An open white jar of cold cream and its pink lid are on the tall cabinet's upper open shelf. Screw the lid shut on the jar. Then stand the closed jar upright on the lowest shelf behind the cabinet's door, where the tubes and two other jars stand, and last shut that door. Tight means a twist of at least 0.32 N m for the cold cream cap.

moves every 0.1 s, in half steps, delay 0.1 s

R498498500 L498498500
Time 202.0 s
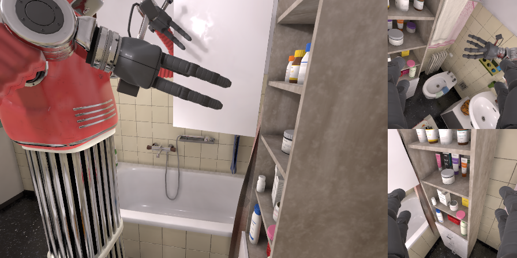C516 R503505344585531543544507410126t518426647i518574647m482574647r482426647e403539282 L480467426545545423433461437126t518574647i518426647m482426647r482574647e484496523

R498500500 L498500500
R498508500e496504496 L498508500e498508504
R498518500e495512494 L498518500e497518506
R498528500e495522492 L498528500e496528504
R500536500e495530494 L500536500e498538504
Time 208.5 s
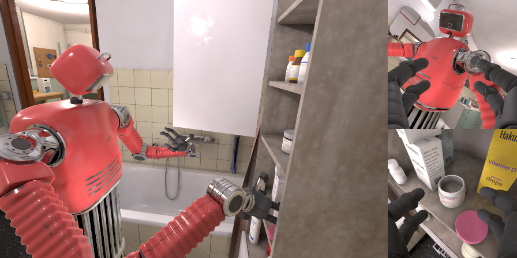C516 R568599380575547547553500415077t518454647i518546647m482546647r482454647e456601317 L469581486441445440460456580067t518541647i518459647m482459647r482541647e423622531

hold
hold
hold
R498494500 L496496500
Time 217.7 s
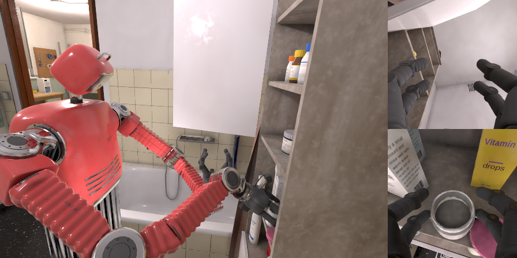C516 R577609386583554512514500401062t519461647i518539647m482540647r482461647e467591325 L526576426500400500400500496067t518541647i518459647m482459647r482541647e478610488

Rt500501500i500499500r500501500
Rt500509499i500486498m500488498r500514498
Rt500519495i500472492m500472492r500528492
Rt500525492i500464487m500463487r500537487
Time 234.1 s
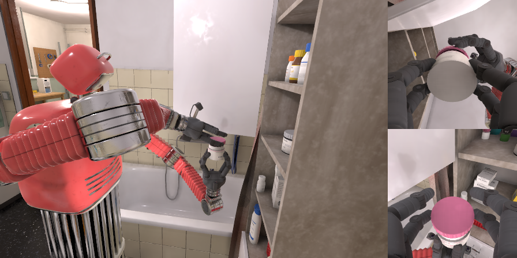C516 R526558426586538534537500407049t519468647i518532646m482537647r482463647e470520326 L526575426500400500400500496042t519528646i518471646m482471646r482529646e478610489

R498508500r500533491 Li503549472m503550472r503451472
R498508500m500466490r500534490 Li503549472m503550472r503451472
R498508500 Li503549473m503550472r503451472
R496508500500498500500m500465489r500535489 Li503549473m503550472r503451472
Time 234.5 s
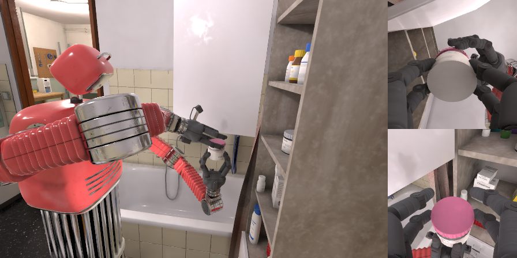C516 R526560426586538534537500407049t519468647i518532646m482536647r482463647e470522326 L526575426500400500400500496042t519528646i518471646m482471646r482529646e478610489

R496508500m500464489r500536489 Li503549472m503550472r503451472
R498506500 Li503549472m503550472r503451472
Rm500463488r500537488 Li503549473m503550473r503451473
R498496500r500538488 L498496500i503549473m503550473r503451473
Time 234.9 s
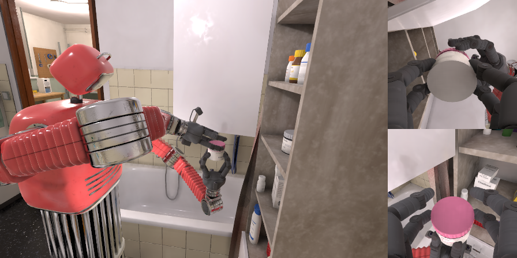C516 R526562426586537535538500407049t519468647i518532646m482536647r482463647e471523325 L526576426500400500400500496042t519528646i518471646m482470646r482529646e478610489

Rm500462488 Li503549473m503550473r503451473
R498496500r500539487 Li503549472m503550472r503451472
Rm500461487 Li503549472m503550472r503451472
Rm500460487r500540486 Lt499467485i503549472m503550472r503451472
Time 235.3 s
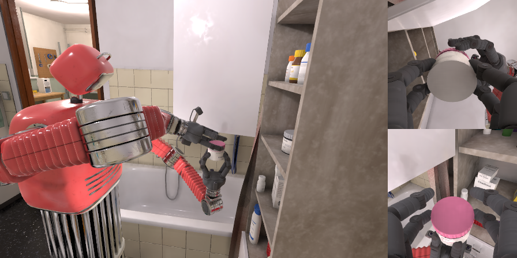C516 R526561426586538535538500407049t519468647i518532646m482536647r482463647e471523325 L526576426500400500400500496042t519528646i518471646m482470646r482529646e478610488

Rr500541486 Li503549473m503550473r503451473
Rm500460486 L498496500500496500500i503549473m503550473r503451473
Rm500459486 L498496500500462500500i503549473m503550472r503451473
L498496500500420500500i503549473m503550472r503451473
